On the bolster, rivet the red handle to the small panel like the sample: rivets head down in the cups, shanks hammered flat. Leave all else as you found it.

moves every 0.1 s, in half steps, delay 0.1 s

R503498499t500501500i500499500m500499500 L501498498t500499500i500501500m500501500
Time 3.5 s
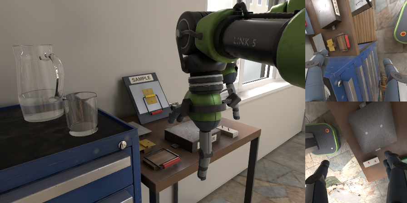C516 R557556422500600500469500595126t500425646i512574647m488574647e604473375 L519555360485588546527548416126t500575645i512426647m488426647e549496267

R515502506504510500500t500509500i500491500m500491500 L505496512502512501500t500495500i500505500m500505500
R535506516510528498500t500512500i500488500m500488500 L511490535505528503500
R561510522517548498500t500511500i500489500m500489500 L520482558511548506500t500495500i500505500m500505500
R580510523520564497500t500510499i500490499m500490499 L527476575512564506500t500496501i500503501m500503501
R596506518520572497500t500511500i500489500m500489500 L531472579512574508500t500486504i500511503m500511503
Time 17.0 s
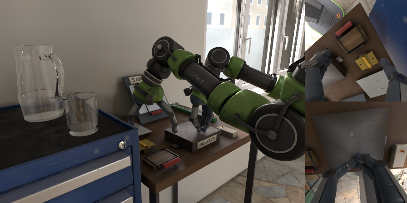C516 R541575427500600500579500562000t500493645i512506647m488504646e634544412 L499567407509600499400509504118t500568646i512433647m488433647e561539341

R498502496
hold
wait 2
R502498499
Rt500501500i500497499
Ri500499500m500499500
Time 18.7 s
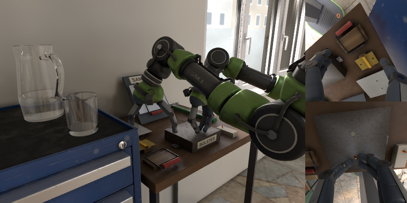C516 R541575426500600500579500562010t500486645i512513647m488513646e634544412 L499567407509600499400509504118t500568646i512433647m488433647e561539341

R501500502
Rt500504500i500494499m500497500
Rt500505500m500496500
R500500500
Rt500505500i500495500m500496500
Rt500505500i500496500m500496500
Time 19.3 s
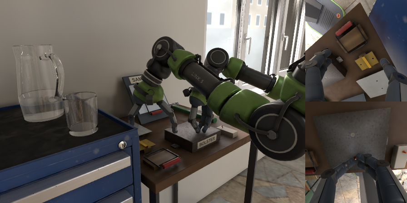C516 R541575427500600500579500562001t500490645i512508646m488509646e633544412 L499567407509600499400509504118t500568646i512433647m488433647e561539341

Rm500496500
Rt500501500i500499500m500501500
Rt500503498i500497498m500499499
Ri500496498
Rt500504498i500495498m500497499
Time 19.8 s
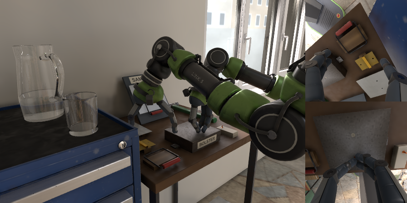C516 R541575427500600500579500562000t500493645i512506647m488507646e633544412 L499567407509600499400509504118t500568646i512433647m488433647e561539341

hold
hold
R502498499i500496499m500499500
hold
Rt500502499
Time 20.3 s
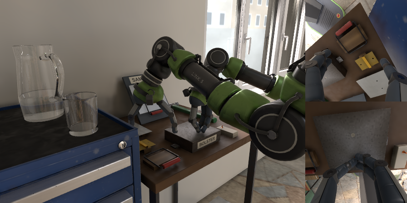C516 R541575427500600500579500562000t500494645i512506647m488505646e633544412 L499567407509600499400509504118t500568646i512433647m488433647e561539341

R503498501
R501498502
hold
hold
Rt500501500i500498499
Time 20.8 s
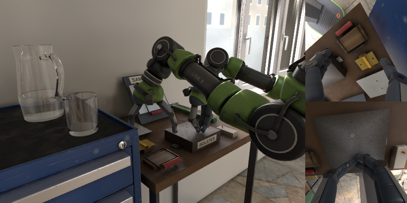C516 R541575427500600500579500562000t500494645i512506647m488505646e633544412 L499567407509600499400509504118t500568646i512433647m488433647e561539341

Rt500499500i500501500m500500501
Rt500498500i500502500m500502500
Rt500497500i500503500m500503500
Rt500496500i500504500m500505500
Rt500495500i500506500m500506500
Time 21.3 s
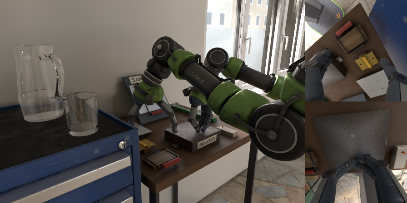C516 R541575427500600500579500562000t500491645i512508647m488507646e633544412 L499567407509600499400509504118t500568646i512433647m488433647e561539341

hold
Rt500497501m500504501
hold
hold
Rt500499500
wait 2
R516480508
R534466521
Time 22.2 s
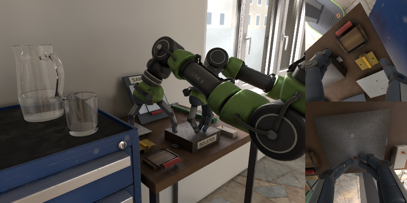C516 R541575427500600500579500562010t500486646i512513647m488513647e633544412 L499567407509600499400509504118t500568646i512433647m488433647e561539341

R564468541
R586482558
R603494566
R606502569
R594522561
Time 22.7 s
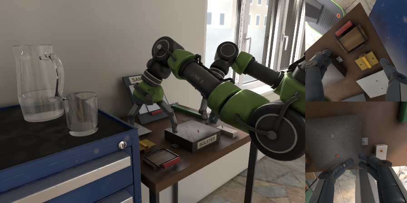C516 R554571436500600499579501561010t500486646i512513647m488513647e640544409 L499566407509600499400509504118t500568646i512433647m488433647e561539341

R576542549
R549552530
R523550514
R508534503502500499500
R502518499
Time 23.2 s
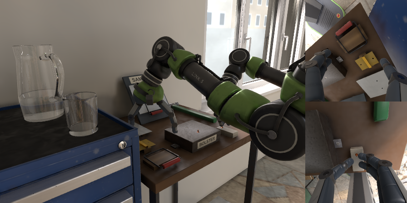C516 R568578446500600499579501562010t500486646i512513647m488513647e646543403 L499567407509600499400509504118t500568646i512433647m488433647e561539341

hold
hold
hold
R501500497t500504500i500495500m500495500
Rt500505500
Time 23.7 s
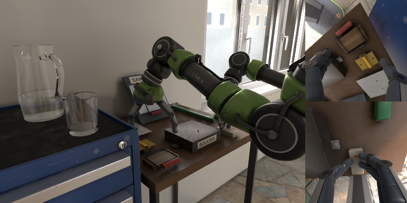C516 R568580446500600500579500562010t500486645i512513647m488513647e647543402 L499567407509600499400509504118t500568646i512433647m488433647e561539341

Ri500494500m500494500
Rt500505500i500494500m500494500
Rt500505500i500495500
Rt500503499i500497499m500497499
Rt500504498i500496498m500497498
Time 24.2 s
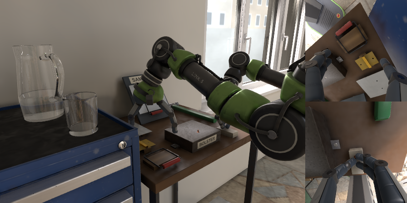C516 R568580446500600500579500562000t500493646i512507647m488505647e647543402 L499566407509600499400509504118t500568646i512433647m488433647e561539341

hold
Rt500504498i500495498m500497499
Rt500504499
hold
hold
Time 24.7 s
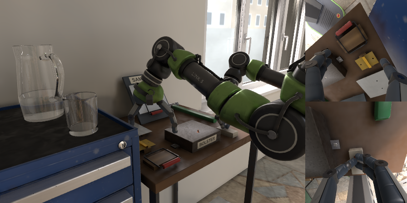C516 R568580446500600500579500561000t500494645i512506646m488503646e647543402 L499567407509600499400509504118t500568646i512433647m488433647e561539341

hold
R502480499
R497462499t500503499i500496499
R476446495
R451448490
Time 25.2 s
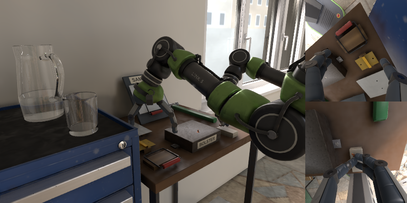C516 R568577446500600500579500561000t500494645i512504646m488504646e646543403 L499566407509600499400509504118t500568646i512433647m488433647e561539341

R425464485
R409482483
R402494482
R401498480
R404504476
